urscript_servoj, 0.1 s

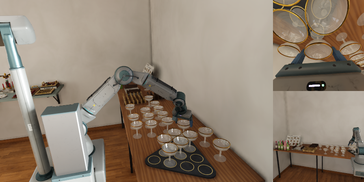R joints 81 44 -14 82 40 44 -71, 129 -659 138, 30 -29 -91, 71 71 1, 88. Torso joints 510. Base. Camera -855 -195 729, 94 -15 -31, -18 -98 -6
servoj([1.4172, 0.7606, -0.2363, 1.4367, 0.7024, 0.7686, -1.2465])
rq_move(50)
set_torso([0.510])
set_base([0.000, 0.000, 0.0000])

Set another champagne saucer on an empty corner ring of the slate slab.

servoj([1.4284, 0.7855, -0.2178, 1.4492, 0.7197, 0.7312, -1.2736])
rq_move(69)
